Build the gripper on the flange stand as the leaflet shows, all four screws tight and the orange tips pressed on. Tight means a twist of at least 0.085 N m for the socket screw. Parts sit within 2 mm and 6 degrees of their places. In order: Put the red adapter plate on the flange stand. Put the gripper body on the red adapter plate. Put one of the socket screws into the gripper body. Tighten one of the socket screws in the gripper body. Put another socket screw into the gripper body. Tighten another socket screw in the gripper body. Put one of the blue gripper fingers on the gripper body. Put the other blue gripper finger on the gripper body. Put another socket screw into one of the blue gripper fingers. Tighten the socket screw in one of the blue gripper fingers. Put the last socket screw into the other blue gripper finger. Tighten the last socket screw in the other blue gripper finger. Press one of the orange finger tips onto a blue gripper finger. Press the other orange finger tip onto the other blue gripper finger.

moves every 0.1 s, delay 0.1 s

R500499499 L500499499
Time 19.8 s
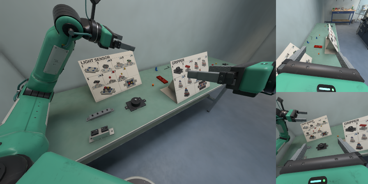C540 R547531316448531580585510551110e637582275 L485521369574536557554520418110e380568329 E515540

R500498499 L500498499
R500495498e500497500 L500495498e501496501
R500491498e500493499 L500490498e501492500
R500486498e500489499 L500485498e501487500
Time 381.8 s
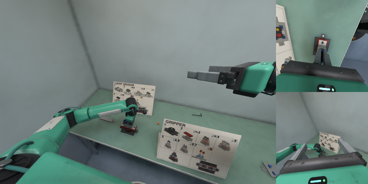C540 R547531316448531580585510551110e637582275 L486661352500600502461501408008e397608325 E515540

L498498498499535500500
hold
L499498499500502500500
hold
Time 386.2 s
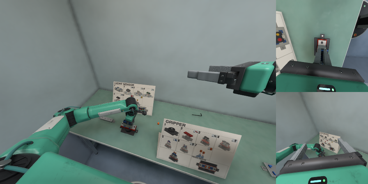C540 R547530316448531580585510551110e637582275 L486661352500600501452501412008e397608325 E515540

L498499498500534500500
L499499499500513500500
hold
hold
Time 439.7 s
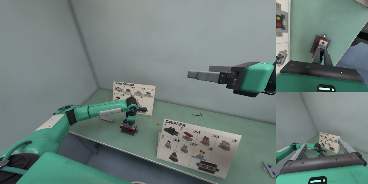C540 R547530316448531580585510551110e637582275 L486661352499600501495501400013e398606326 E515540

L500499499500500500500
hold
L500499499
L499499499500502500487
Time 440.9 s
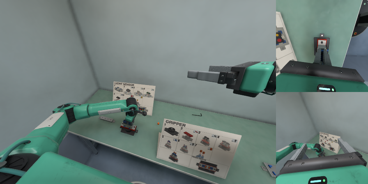C540 R547530316448531580585510551110e637582275 L486661352499600501458501409008e397603327 E515540

L499499499500508500500
L499499499500508500500
L499499499500508500500
L499499499500508500500
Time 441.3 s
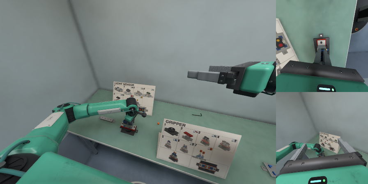C540 R547530316448531580585510551110e637582275 L486661352499600501448500415008e397602328 E515540

L499499499500508500500
L500499499500508500500
L500499499500499500500
hold
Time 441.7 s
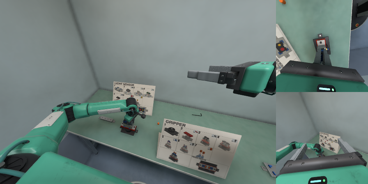C540 R547530316448531580585510551110e637582275 L486661352499600501438500421008e397601328 E515540

hold
hold
hold
L499499499500500500514
L499499499500500500505
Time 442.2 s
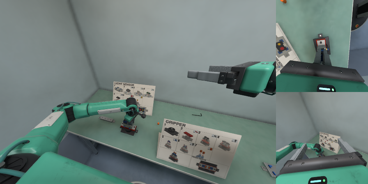C540 R547530316448531580585510551110e637582275 L486661352499600501441500419008e397602328 E515540

hold
L500499499
L500499499500498500500
L501499500500485500500
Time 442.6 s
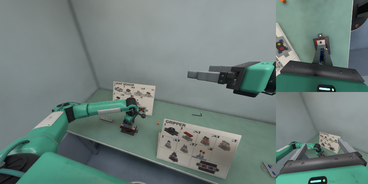C540 R547530316448531580585510551110e637582275 L486661352499600501441500419013e397602328 E515540

L501499501501470500500
L501500501501462500500
L500500501501462500500
L500499500501474500500
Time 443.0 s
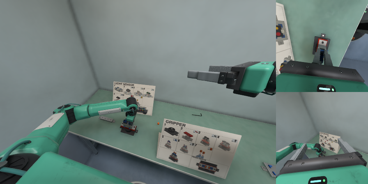C540 R547530316448531580585510551110e637582275 L486661352499600501480501402013e397604327 E515540

hold
L500499499500498500500
hold
L500499499500501500487
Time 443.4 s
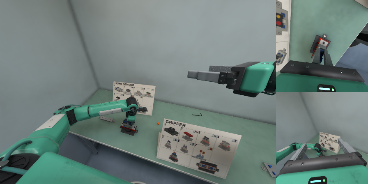C540 R547530316448531580585510551110e637582275 L486661353498600501497501400013e398606326 E515540

L500499499500509500500
L499499498500518500500
L499499498500523500500
L499499498500524500500
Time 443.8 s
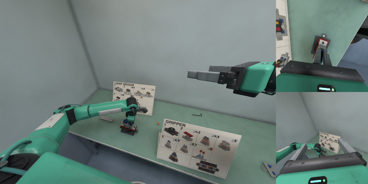C540 R547530316448531580585510551110e637582275 L486661352498600501480501402009e398605327 E515540

L499499499500519500500
L499499499500512500500
L499499499500508500500
L500499499500508500500
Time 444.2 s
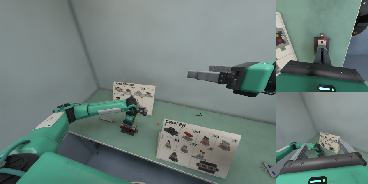C540 R547530316448531580585510551110e637582275 L486661352498600501457500410008e397603328 E515540

L500499499500508500500
L499499499500509500500
L499499499500514500500
L499499499500519500500
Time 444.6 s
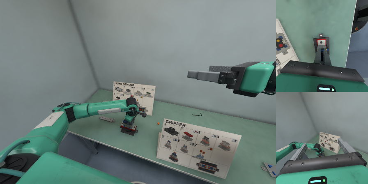C540 R547530316448531580585510551110e637582275 L486661352499600501446500416008e397602328 E515540

L499499499500517500500
L500499499500497500500
hold
hold
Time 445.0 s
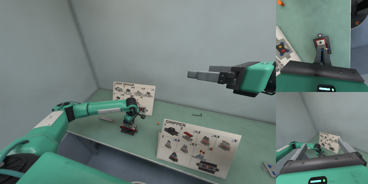C540 R547530316448531580585510551110e637582275 L486661352498600501439500421008e397601328 E515540

hold
hold
L500499499500500500514
L500499499500500500505
L500499499500498500500
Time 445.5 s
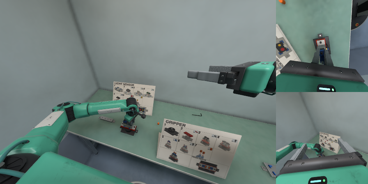C540 R547530316448531580585510551110e637582275 L486661352498600501439500421021e397601328 E515540

L500499500501485500500
L501500501501469500500
L501500501501460500500
L500499501501460499500
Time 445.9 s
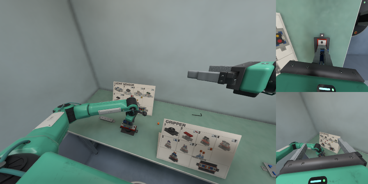C540 R547530316448531580585510551110e637582275 L486661352498600501465500406013e397603328 E515540

L500499500501473499500
L500499500500489500500
hold
hold
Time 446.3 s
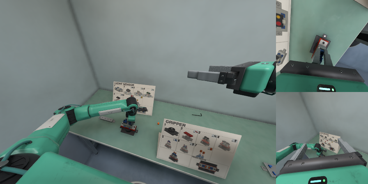C540 R547530316448531580585510551110e637582275 L487661353498600501496501400013e398606326 E515540

L499499498500510500487
L499499498500520500500
L499499498500524500500
L499499497500524500500
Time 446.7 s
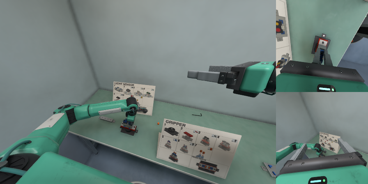C540 R547530316448531580585510551110e637582275 L486661352498600501478501402013e398605327 E515540

L499499497500524500500
L499499498499524500500
L499499498499523500500
L499499498500523500500
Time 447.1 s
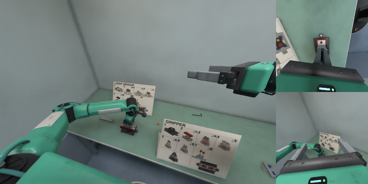C540 R547530316448531580585510551110e637582275 L486661352498600501446500416008e397602328 E515540

L499499499500524500500
L500499499500497500500
hold
L500499499
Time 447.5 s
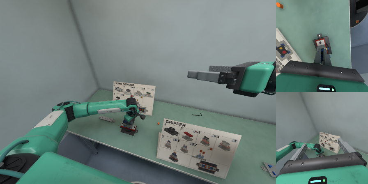C540 R547530316448531580585510551110e637582275 L486661352498600501437500422008e397600329 E515540

hold
hold
L500499499500500500514
L500499499500500500505
hold
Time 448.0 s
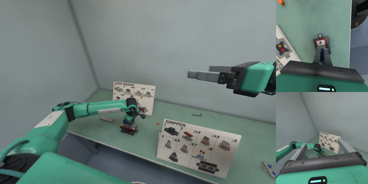C540 R547530316448531580585510551110e637582275 L486661351498600501438500422015e397601328 E515540

hold
L499499499500498500500
L500499500500484500500
L501500501501468500500
L501500502501459500500
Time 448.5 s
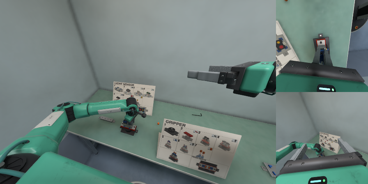C540 R547530316448531580585510551110e637582275 L486661352498600501450500413013e397601328 E515540

L500499501501458500500
L500499500501472500500
L500499499501489500500
hold
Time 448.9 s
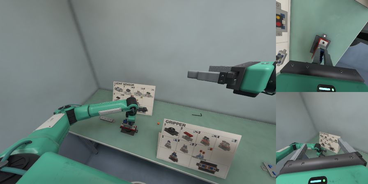C540 R547530316448531580585510551110e637582275 L486661353498600501496501400013e398605327 E515540

hold
L499499499500510500487
L499499498499520500500
L499499498499524500500
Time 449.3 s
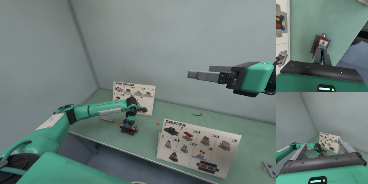C540 R547530316448531580585510551110e637582275 L486661352498600501487501401009e398605327 E515540

L500499498500524500500
L500499498500524500500
L499499498500523500500
L499499498500517500500
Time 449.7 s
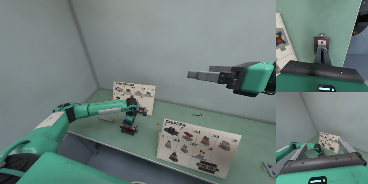C540 R547530316448531580585510551110e637582275 L486661352498600501454500411008e397602328 E515540

L499499499500511500500
L499499499500509500500
L499499499500508500500
L499499499500508500500
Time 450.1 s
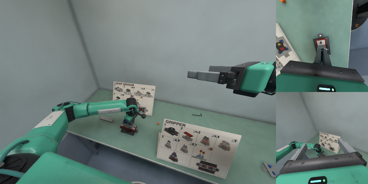C540 R547530316448531580585510551110e637582275 L486661352498600501439500420008e397601329 E515540

L499499499500508500500
L500499499500500500500
hold
hold
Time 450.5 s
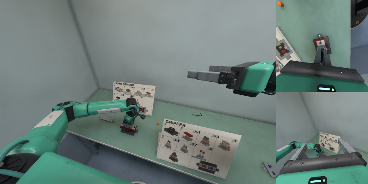C540 R547530316448531580585510551110e637582275 L486661351498600501436500423008e397600329 E515540

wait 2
L499499499500500500514
L499499499500500500505
L499499499500499500500
L500499500501487500500
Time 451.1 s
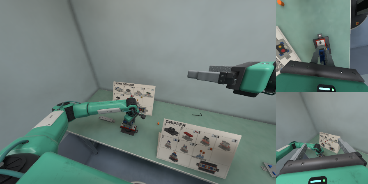C540 R547530316448531580585510551110e637582275 L486661351498600501436500423013e397601329 E515540

L501499501501470500500
L502499501501458500500
L501499502501456499500
L500500501501468499500
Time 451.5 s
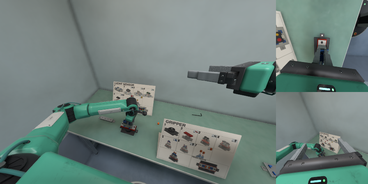C540 R547530316448531580585510551110e637582275 L486661352498600501468501405013e397603328 E515540

L500499500500486500500
L500499499
hold
hold
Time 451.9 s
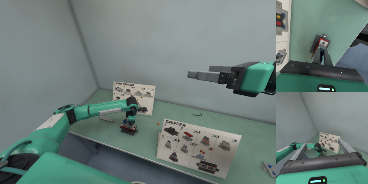C540 R547530316448531580585510551110e637582275 L486661353498600501496501400013e398605327 E515540

hold
L499499498500510500487
L499499498500519500500
L500499498500523500500
L500499498500524500500
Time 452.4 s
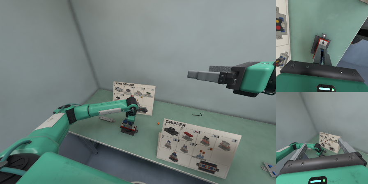C540 R547530316448531580585510551110e637582275 L486661352498600501483501401009e398604327 E515540

L499499498500524500500
L499499498500524500500
L499499498499524500500
L499499499499523500500
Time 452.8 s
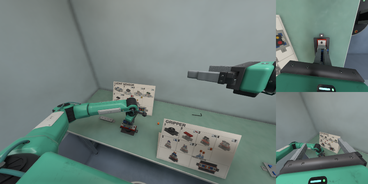C540 R547530316448531580585510551110e637582275 L486661352498600501451501413008e397602328 E515540

L499499499500518500500
L499499499500512500500
L500499499500494500500
L500499500
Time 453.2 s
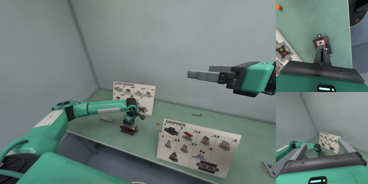C540 R547530316448531580585510551110e637582275 L486661351499600501430500429008e397600329 E515540

hold
hold
hold
L499499499500500500514
L499499499500500500505
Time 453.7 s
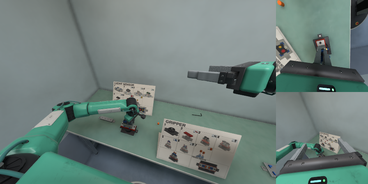C540 R547530316448531580585510551110e637582275 L486661351499600501436500423008e397600329 E515540

hold
hold
L501499499500490500500
L501499500501473500500
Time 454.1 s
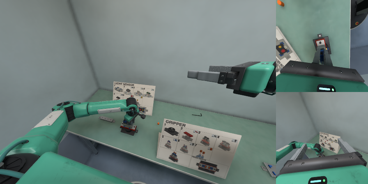C540 R547530316448531580585510551110e637582275 L486661352499600501436500423013e397600329 E515540

L501499501501460500500
L501499502501456500500
L500499501501465500500
L500500500501483500500
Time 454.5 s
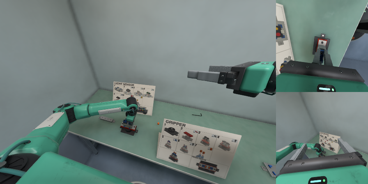C540 R547530316448531580585510551110e637582275 L486661352498600501481500402013e398604327 E515540

L500499500500495500500
L500499499
hold
L499499498500506500487
